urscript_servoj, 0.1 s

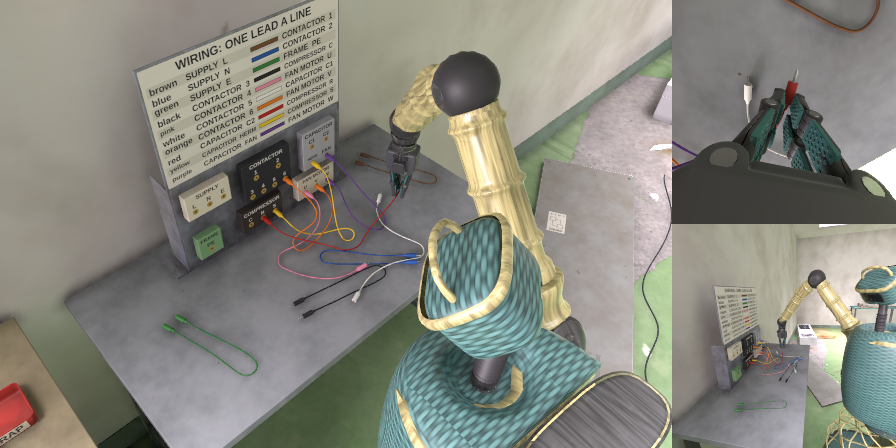R joints 148 0 -22 108 16 -41 27, 685 -415 66, 1 -2 -100, -85 -53 0, 10. Torso joints 457. Base. Camera -189 483 1193, 55 -42 -72, -61 -79 0
servoj([2.5783, -0.0037, -0.3834, 1.8908, 0.2832, -0.7195, 0.4750])
rq_move(232)
set_torso([0.457])
set_base([0.000, 0.000, 0.0000])

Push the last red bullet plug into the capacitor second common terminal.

servoj([2.6591, -0.0008, -0.3143, 1.8772, 0.1874, -0.7862, 0.3215])
rq_move(255)
set_base([0.000, 0.000, -0.0001])
